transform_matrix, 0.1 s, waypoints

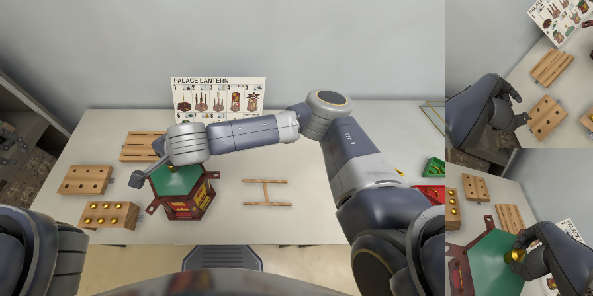R 342 150 288, -1 0 -100, 72 70 0, 21, tips 14 29 124, 23 65 125, 6 64 125, -10 41 57, -22 42 52. L 344 562 334, 0 1 -100, -96 26 0, 11, tips 15 -28 125, 15 -66 126, 6 -43 74, -10 -40 66, -21 -39 60. Base. Head 0 57. Camera 102 2 748, 54 0 -84, 0 -100 0
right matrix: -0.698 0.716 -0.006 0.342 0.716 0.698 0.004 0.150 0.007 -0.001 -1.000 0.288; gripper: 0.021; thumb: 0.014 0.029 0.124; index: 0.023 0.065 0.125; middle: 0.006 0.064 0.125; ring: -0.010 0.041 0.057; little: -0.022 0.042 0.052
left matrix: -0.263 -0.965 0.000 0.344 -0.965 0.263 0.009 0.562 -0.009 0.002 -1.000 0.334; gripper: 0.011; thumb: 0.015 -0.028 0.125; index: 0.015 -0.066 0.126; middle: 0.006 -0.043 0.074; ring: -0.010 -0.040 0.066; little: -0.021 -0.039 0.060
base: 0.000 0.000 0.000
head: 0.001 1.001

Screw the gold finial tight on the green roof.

right matrix: -0.512 0.859 0.003 0.343 0.859 0.512 0.003 0.151 0.001 0.004 -1.000 0.289; gripper: 0.006; thumb: 0.016 0.043 0.119; index: 0.023 0.057 0.122; middle: 0.006 0.058 0.122; ring: -0.010 0.043 0.056; little: -0.022 0.042 0.051
left matrix: -0.267 -0.964 0.000 0.344 -0.964 0.267 0.003 0.562 -0.003 0.000 -1.000 0.334; middle: 0.006 -0.043 0.073; little: -0.021 -0.039 0.059
head: 0.003 0.998
